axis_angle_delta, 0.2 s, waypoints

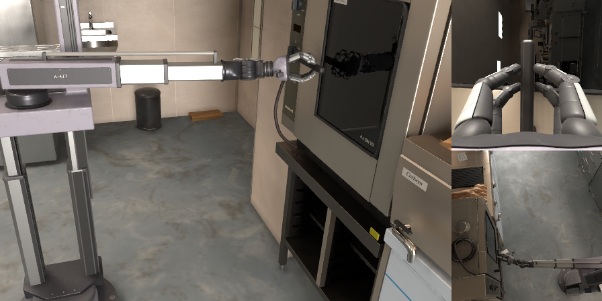R 283 1030 1251, 43 89 14, 4 13 -99, 19, tips 19 -16 146, 18 18 146, -18 19 146, -18 -16 146. Camera 1693 215 1656, -85 29 -43, 31 95 3

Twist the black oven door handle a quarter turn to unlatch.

position: -0.1 -0.5 0.3; rotation: 0.91 0.20 -0.37 0.4; gripper: 2.5; thumb: 0.0 -0.5 0.0; index: 0.0 0.4 0.0; middle: 0.0 0.5 0.0; ring: 0.0 -0.5 0.0
